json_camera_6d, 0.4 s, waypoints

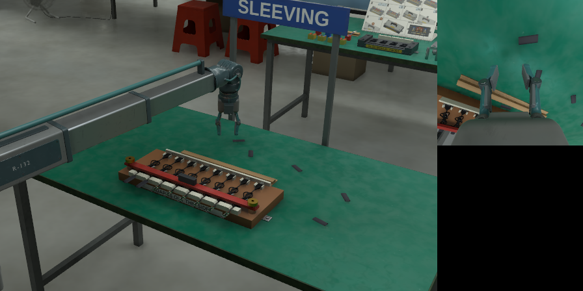R 32 -53 1970, -1 85 53, 100 0 2, 47. Base. Camera 903, 1 -89 -45
{"arm": {"position": [0.032, -0.053, 1.970], "rotation": [-0.017, -0.534, 0.846, 1.000, -0.001, 0.020], "gripper": 0.047}, "base": [0.000, 0.000, 0.000]}

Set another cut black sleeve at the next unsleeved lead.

{"arm": {"position": [0.074, -0.051, 2.030], "rotation": [-0.102, -0.552, 0.827, 0.995, -0.040, 0.097], "gripper": 0.047}, "base": [0.000, 0.000, 0.000]}
